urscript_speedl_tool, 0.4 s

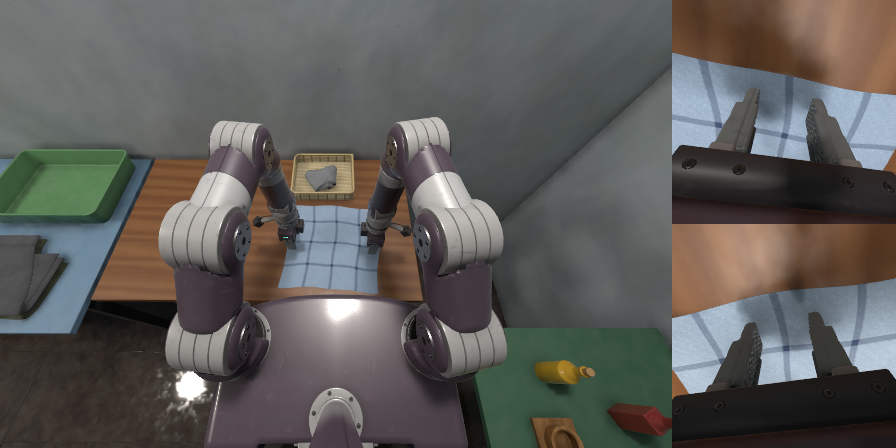R 122 805 382, 0 100 -1, -8 -1 -100, 48. L -147 805 400, 0 100 -1, 8 1 100, 48. Base. Head 0 60. Camera 1641, 0 87 50, 100 0 0

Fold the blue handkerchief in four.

speedl(in_tool([0.000, 0.002, 0.058, 0.00, 0.00, 0.00]), a=5) # right
rq_move(125) # right
speedl(in_tool([-0.002, -0.001, 0.058, 0.00, 0.00, 0.00]), a=5) # left
rq_move(124) # left
set_base([0.000, 0.000, 0.000])
set_head([0.00, 0.00])
